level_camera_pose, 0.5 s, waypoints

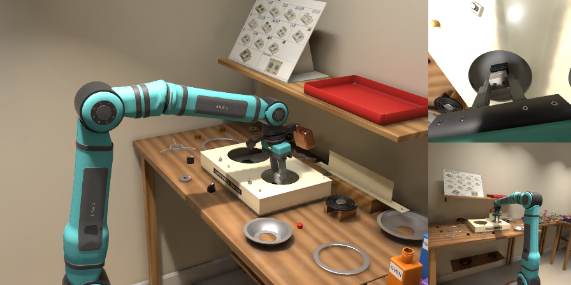R 214 750 1555, 15 99 -2, -45 8 89, 35. Base. Camera 826, 0 38 93, 100 1 0
R553688639515599498455508589035 B500500500

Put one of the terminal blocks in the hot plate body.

R553689639510599499454506589025
